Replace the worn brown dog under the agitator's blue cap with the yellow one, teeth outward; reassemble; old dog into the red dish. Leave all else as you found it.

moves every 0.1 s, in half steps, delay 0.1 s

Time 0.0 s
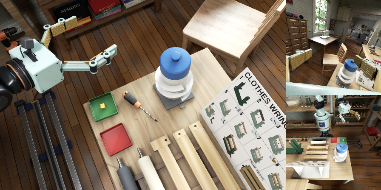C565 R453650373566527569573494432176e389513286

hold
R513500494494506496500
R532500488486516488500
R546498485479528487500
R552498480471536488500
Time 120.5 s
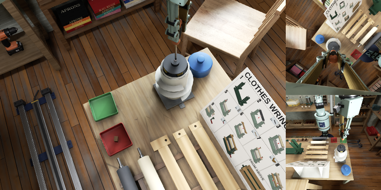C565 R515648371500600500454500411031e440531286

R500508500500540500500
R501508502499570498500
R501508502499580498500
R503508501500582500500
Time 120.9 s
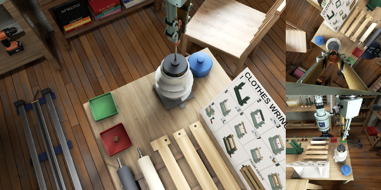C565 R515648371500600500427500431031e440531286

R502508499502584499500
R502508499502582499500
R501508502499582498500
R503508501497582499500
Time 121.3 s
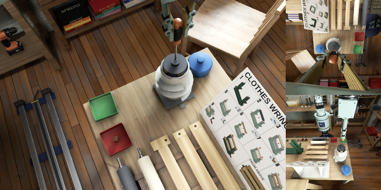C565 R515648371500600501402500478031e440531286

R502508499500584500500
R502508499502584499500
R502508499500582500500
R503508501497582499500
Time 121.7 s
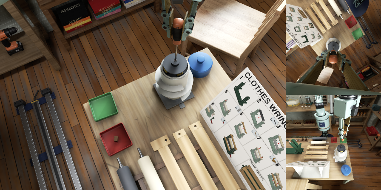C565 R516649371500600501411499546031e440531286

R502508499499582498500
R501508497500582500500
R501508497500584500500
R500508500500584500500
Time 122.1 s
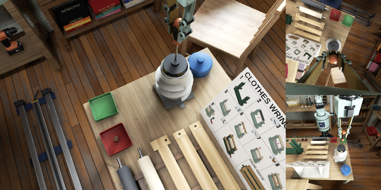C565 R516649371500600500454499589031e440531286

R500508500499582498500
R500508500500582500500
R502508499500582500500
R501508497500584500500
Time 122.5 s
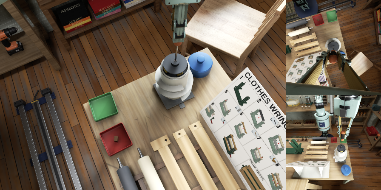C565 R516649371500600500506500600031e440531286

R499508498500584500500
R499508498500582500500
R500508500500582500500
R500508500500582500500
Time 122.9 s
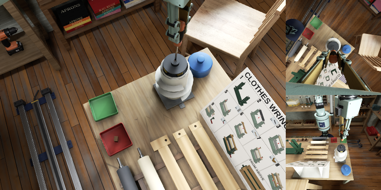C565 R516649370500600500568500573031e440531286

R500508500500584500500
R500508500500584500500
R500508500500582500500
R498508501502582499500
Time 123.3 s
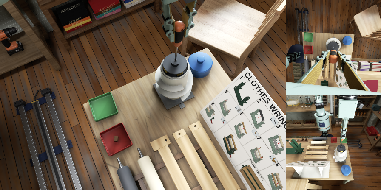C565 R516649370500600500598500520031e440532286

R498508501502582499500
R500508500500584500500
R500508500500568500500
R500508500502536499500
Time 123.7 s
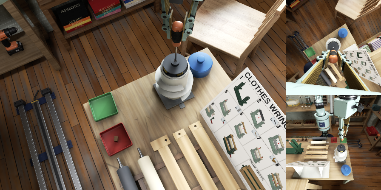C565 R516649370500600500594500467031e440531286

hold
hold
hold
R498500501
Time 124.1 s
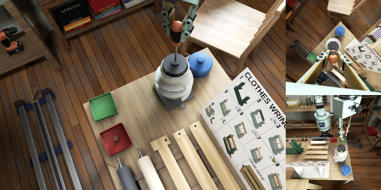C565 R516649370500600500588500453031e440531286

R498492501500494500500
R500492500500466500500
R500494500500436500500
R503500501500422500500
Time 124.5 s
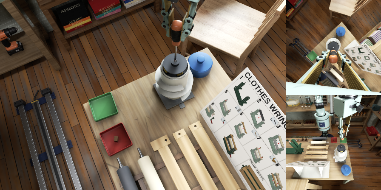C565 R515648370500600500595500470031e440531286

R500500500500420500500
R500500500500420500500
R500498500500420500500
R503498501500420500500
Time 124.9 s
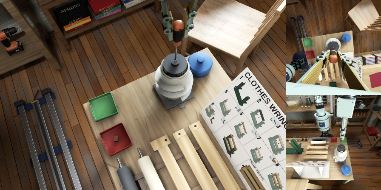C565 R515648370500600500597500522031e440531286

R502500499500420500500
R500500500500420500500
R500500500500420500500
R501498502500420500500
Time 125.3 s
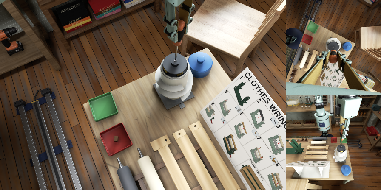C565 R516648370500600500561500579031e440531286

R501500502500420500500
R500500500500420500500
R500500500500420500500
R500500500500420500500
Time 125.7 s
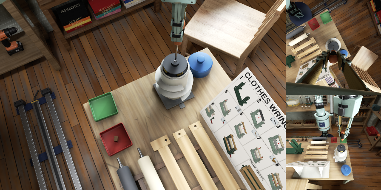C565 R516648370500600500504500600031e440531286

R501500502500420500500
R500500500500418500500
R498500501500418500500
R498500501500420500500
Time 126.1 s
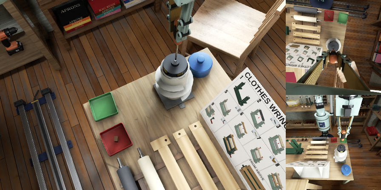C565 R516648371500600500445500584031e440531286

R501498502500420500500
R500500500500420500500
R500500500500420500500
R498500501500420500500
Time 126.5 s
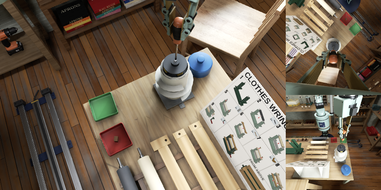C565 R516648371500600500410500544031e440531286

R498500501500420500500
R500500500500418500500
R500500500500420500500
R500500500500420500500
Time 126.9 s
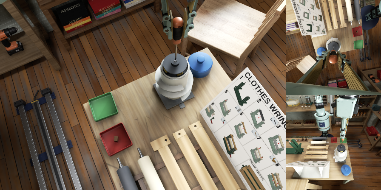C565 R516648371500600500401500483031e440531286

R497500499502420499500
R497500499502420499500
R499498498500420500500
R500500500500430500500
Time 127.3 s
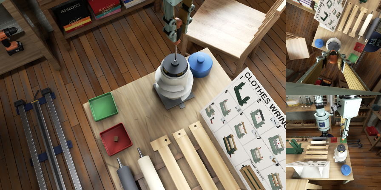C565 R515648371500600500429500430031e440531286

R500508500500460500500
R500512500500498500500
R501510502500540500500
R501508502500568500500
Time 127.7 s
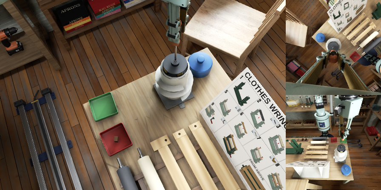C565 R515649371500600500450500414031e440531286

R501508502500580500500
R503508501500584500500
R502508499500582500500
R500508500502582499500
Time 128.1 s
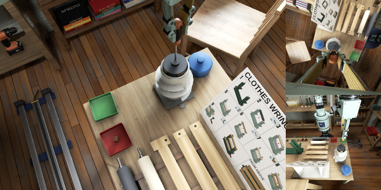C565 R515649371499600500410499457031e440532286

R500508500499582498500
R501508502499582498500
R503508501500582500500
R502508499500584500500
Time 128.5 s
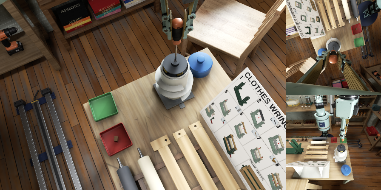C565 R515649371500600500401500516031e440532287

R502508499500584500500
R502508499500582500500
R501508497500582500500
R502508499500584500500
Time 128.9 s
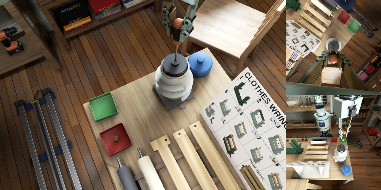C565 R516649371500600500429500571031e440531286

R500508500500582500500
R500508500500582500500
R499508498500582500500
R500508500500582500500
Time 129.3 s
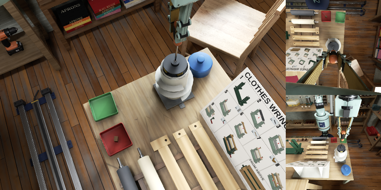C565 R516649371500600500483500599031e440531286

R500508500500582500500
R500508500500584500500
R499508498500584500500
R499508498500582500500
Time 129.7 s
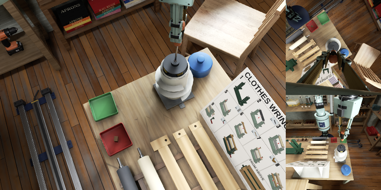C565 R516649370500600500543500590031e440531286

R500508500500582500500
R500508500500582500500
R500508500500582500500
R499508498500584500500
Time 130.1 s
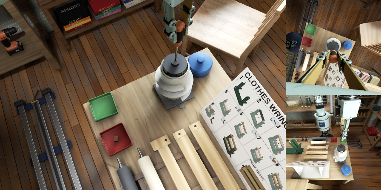C565 R516649370500600500583500555031e440531286

R500508500500584500500
R500508500500582500500
R498508501500582500500
R498508501500582500500
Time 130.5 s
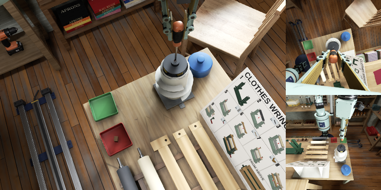C565 R516649370500600500599500489031e440531286

R498508501500566500500
R500506500500536500500
hold
hold
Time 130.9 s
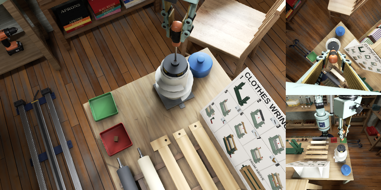C565 R515649370500600500588500453031e440531286

R500500500
R500492500500494500500
R500492500500466500500
R500494500502436499500
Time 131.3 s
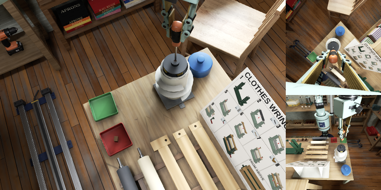C565 R515648370500600500589500454031e440531286

R500500500500422500500
R500498500500420500500
R501500502500420500500
R502500499500420500500
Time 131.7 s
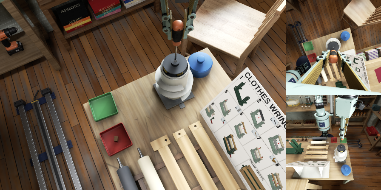C565 R515648370500600500599500515031e440531286

R502500499500420500500
R500498500500420500500
R500498500500420500500
R500500500500420500500
